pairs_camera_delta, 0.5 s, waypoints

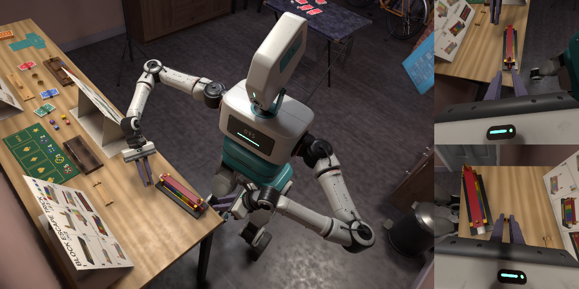R -291 163 1282, 22 94 27, -87 31 -38, 15. L 7 229 1155, -60 23 77, 50 -63 59, 27. Base. Camera 1192, 8 -65 -76

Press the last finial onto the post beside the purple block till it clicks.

R: position x=+64 y=-47 z=+20 rotation rx=+1.0 ry=-4.8 rz=-6.2 grip=-15 | L: position x=+0 y=+0 z=+0 rotation rx=+0.0 ry=+0.0 rz=+0.0 | base forward=+0 left=+0 turn_left=+0.0
